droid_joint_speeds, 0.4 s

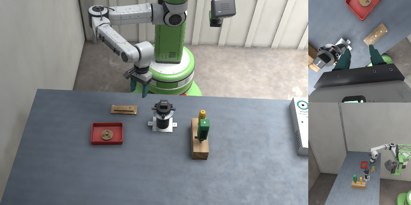R joints 81 93 -83 120 -96 88 72, 709 -151 1038, 21 -9 -97, -54 -84 -4, 56. Torso joints 414. Base. Camera 1807 -58 2344, -62 -1 -78, -4 100 2

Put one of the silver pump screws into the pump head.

[0.12, -0.23, -0.33, -0.20, -0.10, -0.01, 0.34, 0.40, 0.000, 0.000, 0.000, 0.000]
